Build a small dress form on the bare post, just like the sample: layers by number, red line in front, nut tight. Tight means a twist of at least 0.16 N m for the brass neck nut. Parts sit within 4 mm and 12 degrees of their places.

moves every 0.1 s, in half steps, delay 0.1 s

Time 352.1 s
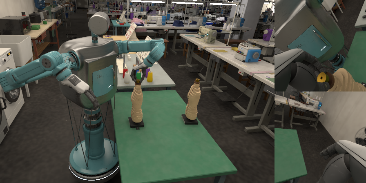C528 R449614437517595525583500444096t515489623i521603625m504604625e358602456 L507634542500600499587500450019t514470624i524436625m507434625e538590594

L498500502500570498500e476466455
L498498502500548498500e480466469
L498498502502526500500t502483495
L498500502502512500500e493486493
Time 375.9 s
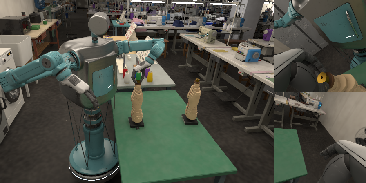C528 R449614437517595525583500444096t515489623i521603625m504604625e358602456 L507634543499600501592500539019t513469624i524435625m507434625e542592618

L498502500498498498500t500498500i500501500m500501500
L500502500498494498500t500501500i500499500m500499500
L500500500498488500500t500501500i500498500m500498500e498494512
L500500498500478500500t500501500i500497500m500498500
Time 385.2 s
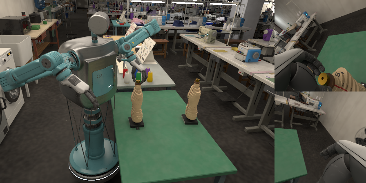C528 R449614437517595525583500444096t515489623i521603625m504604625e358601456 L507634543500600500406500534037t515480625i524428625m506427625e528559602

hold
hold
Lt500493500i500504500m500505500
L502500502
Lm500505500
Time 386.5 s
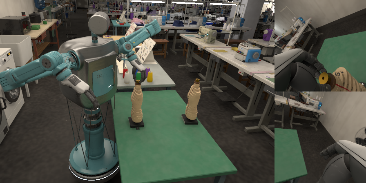C528 R449614437517595525583500444096t515489623i521603625m504604625e358602456 L507634543500600500414500551020t515473624i524436626m506439625e531561608

L498500500500530500500t502477493i498512496m500509496
L498500500500528500500t501477492i498514495m500509496
L498500500500528502500t501475490i498516494m500510495
L498500498500530500500t501472489i498517494m500511495
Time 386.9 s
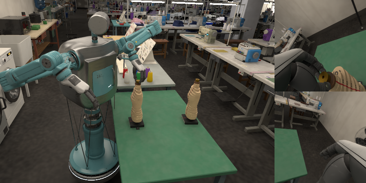C528 R449614437517595525583500444096t515489623i521603625m504604625e358601456 L507635543500600500426500567018t517471624i523435626m506441624e532563615

L496500498500532500500t500472489i498518493
L496500498500530500500m500509495
L497498496500530502500t497472489i498519493m500509496
L494498497500532502500
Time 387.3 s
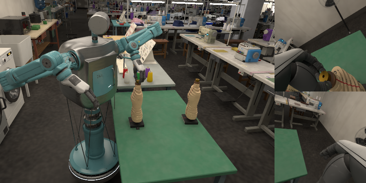C528 R449614437517595525583500444096t515489623i521603625m504604625e358601456 L508635543500600500441500581017t520471624i524435625m506441624e534566621

L496500498500532500500
L496500498500530500500t495472489i497518494e503510525
L494500497500530502500
L492500497500530502500
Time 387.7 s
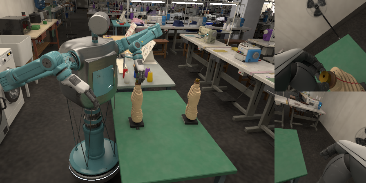C528 R449614437517595525583500444096t515489623i521603625m504604625e358602456 L508635543501600500459500591011t508466622i523436625m506444623e535569627

L490498499500530502500t509478491i498519493
L488498500500532502500t512479492i498519494m499510495
L488498500500530500500t512481493m499509496
L483500504502518500500t510493498i498511496m500500499
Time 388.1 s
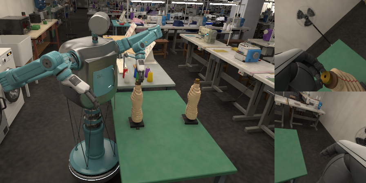C528 R450614437517595525583500444096t515489623i521603625m504604625e358602456 L509634542501600499479502598000t508452617i524439625m506448622e536572631

Lt506515505i500497499m500488502
Lt503527507i500488500m500484502
Lt503532507i501487500m500483502
L487506506t506535507i500489500m500488501
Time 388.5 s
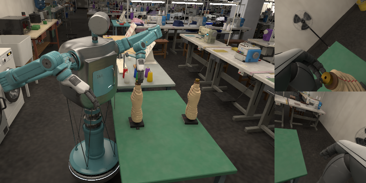C528 R449614437517595525583500444096t515489623i521603625m504604625e358602456 L508633543501600499482501598021t506467621i524429625m506432625e536572632

Lt512526503i500496500
Lt506506501
Lt503496500
Lt500492500i500501500
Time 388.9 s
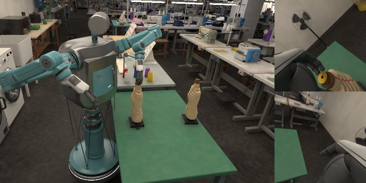C528 R449614437517595525583500444096t515489623i521603625m504604625e358602456 L507634543501600500482500598045t516486624i524425625m506426625e536572631

L500500500500494502500t499496500i500499500
L500500498500486502500t500492500i500503500m500503500
L500500498500470500500t499498500i500502500m500501500e495482477
L500500498500450498500t500495499m500502500
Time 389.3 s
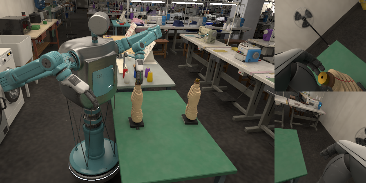C528 R449614437517595525583500444096t515489623i521603625m504604625e358602456 L507634543500600500472500596036t516479624i524427625m506427625e536571629

L500500498500430500500t499501500m500500501
L498500498500414500500e479454413
L500500500500404500500
L500498500500400498500
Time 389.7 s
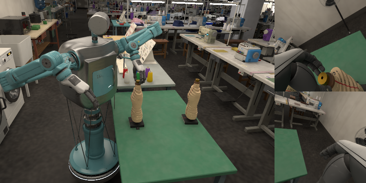C528 R449614437517595525583500444096t515489623i521603625m504604625e358602456 L507635543499600500424500565037t515479624i524427625m506427626e532563613

L500498500500406498500e460466400
L500500500502414500500
L500500500502430500500
L498502500500452500500
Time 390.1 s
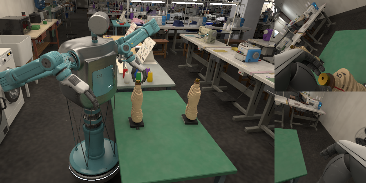C528 R449614437517595525583500444096t515489623i521603625m504604625e358601456 L507634543500600500400500509037t515479624i524427625m506427626e525558596

L500500500500474498500
L500500500500488500500
hold
hold
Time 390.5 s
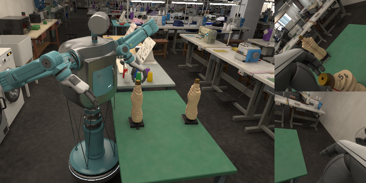C528 R449614437517595525583500444096t515489623i521603625m504604625e358601456 L507634543500600500400500496037t515479624i524427625m506427626e524558593

hold
L498500500500502500500t500495500i500504500m500506499
hold
Lt500495500i500504500m500506499
Lt500496500i500504500m500505500
L500500500500502500500t500496500i500504500m500504500
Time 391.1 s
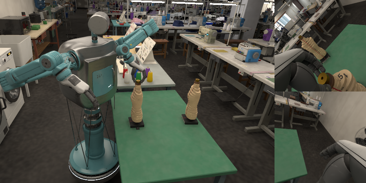C528 R449614437517595525583500444096t515489623i521603625m504604625e358601456 L507634543500600500400500497027t515474624i524431625m506434625e524558593

L500500500500504500500t500496500i500504500m500504500
L500500500500512500500t500501500i500504500m500499500
L500500500500520500500t500499500i500499500m500501500
L500500502500526500500t501487497i499505499m500506498e505498521
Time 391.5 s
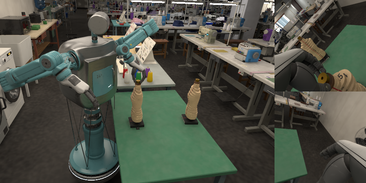C528 R449614437517595525583500444096t515489623i521603625m504604625e358601456 L507634543500600500400500503024t515474625i524435626m506435626e525558595

L500500502500528500500t502475492i499510497m499512495
L500500500500528500500
L500500500500528500500t501477492i499511496m499511495
L500500500500528500500m500511496
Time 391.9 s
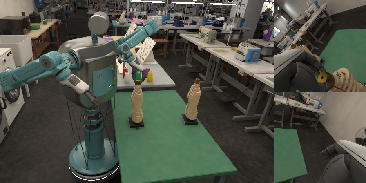C528 R449614437517595525583500444096t515489623i521603625m504604625e358602456 L506635543500600500403500523019t516470624i524436625m506437625e527559600

L500500500500530500500
L500500498500530500500t499475491i498513496m500511495
L500500498500530500500t498472489i497514495m500513494
L500500498500530500500t498469487i497516495m500513494
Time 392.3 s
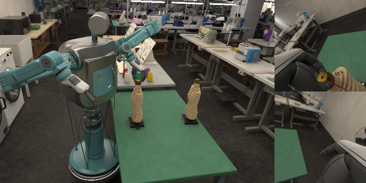C528 R449614437517595525583500444096t515489623i521603625m504604625e358602456 L507635543500600500409500542018t520470624i524436625m505438624e529560605

L500500498500530500500e510506532
L498500498500530500500t495470488
L498500498500530500500t493470487
L499500496500530502500
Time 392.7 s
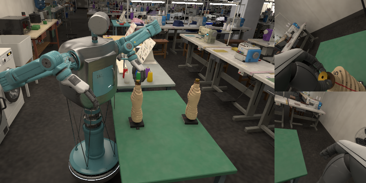C528 R449614437517595525583500444096t515489623i521603625m504604625e358602456 L507635543501600500420500560017t523469624i524435625m505439624e532562612

L499500496500530502500t491471487
L498500498498530500500
L498500498498532500500t489471487m501511495
L499500496500532500500
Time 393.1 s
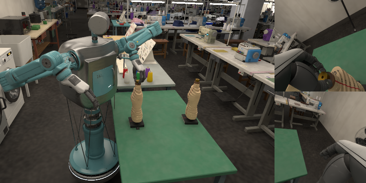C528 R449614437517595525583500444096t515489623i521603625m504604625e358602456 L507635543501600500433501575016t524469624i524435625m505439624e534565618

L500500498502528500500t496479492i498512496m500510496
L502500502500518502500t498493498i500502499m499506498
L502500502500508502500t501501500i500497500m499502499
Lt500502500i500497500m500501499
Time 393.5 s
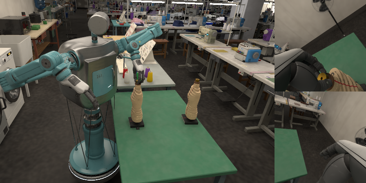C528 R449614437517595525583500444096t515489623i521603625m504604625e358602456 L506634543500600499446500584017t524469624i524436625m505437625e535568622

Lt499502500i500497500m500500499
Lt499502500i500497500m500499499
Lt497506500i500494500m500495500
Lt494511500i500492500m501489500
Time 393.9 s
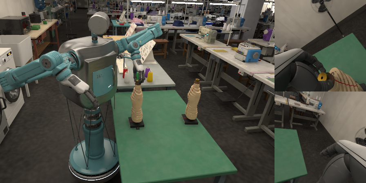C528 R449614437517595525583500444096t515489623i521603625m504604625e358602456 L507635543500600500447500585023t524472624i524432625m505435625e535568622

Lt493509500i500494500m501489500
Lt494505500m501494500
Lt496502500i500499500
Lt498507501i500494501m501494501
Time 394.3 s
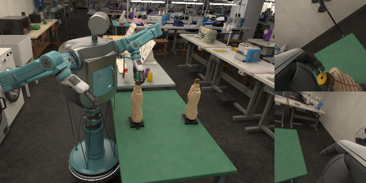C528 R449614437517595525583500444096t515489623i521603625m504604625e358602456 L506634543500600500447500585040t517481624i524425625m506425625e535568622

hold
Li500495500
hold
hold
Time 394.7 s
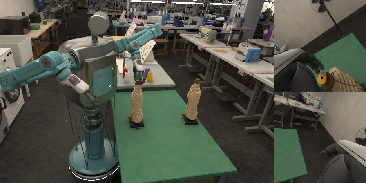C528 R449614437517595525583500444096t515489623i521603625m504604625e358602456 L506634543500600500447500585053t516487625i524419625m507419626e535568622

L502498500i500498500m500499500
L505480505t499507500i500493500m500493500e492486515
L515458510t499508500i500492500m500492500e488480535
L535450527498502504500
L553452543495504507500i500497500
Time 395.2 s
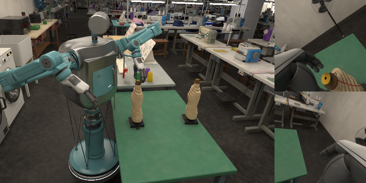C528 R449614437517595525583500444096t515489623i521603625m504604625e358601456 L509629544500600500447500585065t515493625i524413625m507413626e533566630

L569466561493508511500
L577478574492512515500
L578490584492514519500
L578492586492514519500
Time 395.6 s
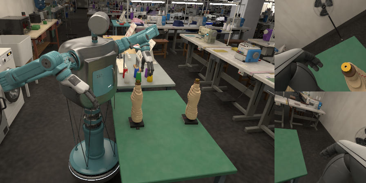C528 R449614437517595525583500444096t515489623i521603625m504604625e358601456 L523622557490599494452500588069t515495625i524411625m507411626e529581657

L576490584492514517500
L575486580492514517500
L570480569494512515500
L561474556494510513500
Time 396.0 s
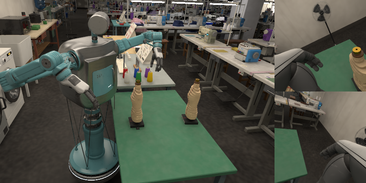C528 R449614437517595525583500444096t515489623i521603625m504604625e358601456 L538620574476596489461501592069t515495625i524411625m507411626e522592670

L549474541497508508500
L537476527
L521484513
L507494505
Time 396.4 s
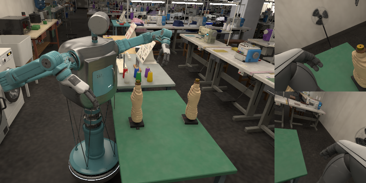C528 R449614437517595525583500444096t515489623i521603625m504604625e358601456 L547614582471595488465501594069t515495625i524411625m507411626e522592670

hold
hold
hold
hold
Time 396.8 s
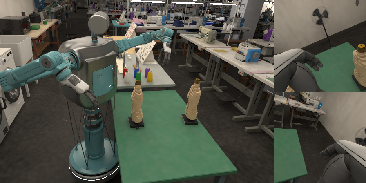C528 R449614437517595525583500444096t515489623i521603625m504604625e358601456 L548614582471595489465501594069t515495625i524411625m507411626e522592670

hold
hold
hold
hold
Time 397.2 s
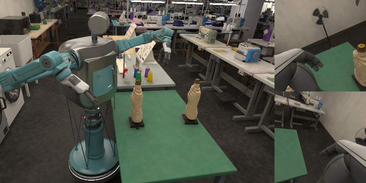C528 R449614437517595525583500444096t515489623i521603625m504604625e358601456 L548614582471595489465501594069t515495625i524411625m507411626e522592670

done
